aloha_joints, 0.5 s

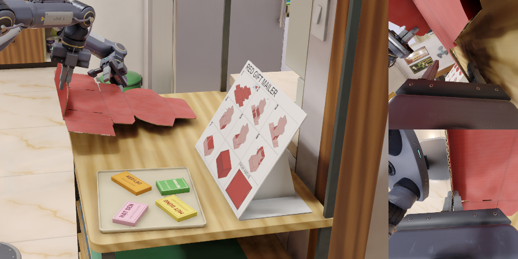R joints -15 33 20 81 -19 92 -51, 416 -52 149, -25 -1 -97, 97 3 -25, 3. L joints 11 58 -1 59 52 93 120, 580 106 78, -16 -96 -22, 50 11 -86, 70. Torso joints 384. Base. Camera 357 -1928 816, 22 89 -40, 97 -23 3
[0.192, 1.016, -0.024, 1.035, 0.916, 1.615, 2.098, 0.64, -0.263, 0.577, 0.355, 1.418, -0.328, 1.601, -0.892, 0.02, 0.384, 0.000, 0.000, 0.000]

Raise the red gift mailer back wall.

[0.224, 1.059, 0.019, 0.983, 0.969, 1.668, 2.103, 0.00, -0.263, 0.577, 0.354, 1.417, -0.329, 1.595, -0.888, 0.00, 0.384, 0.000, 0.000, 0.000]
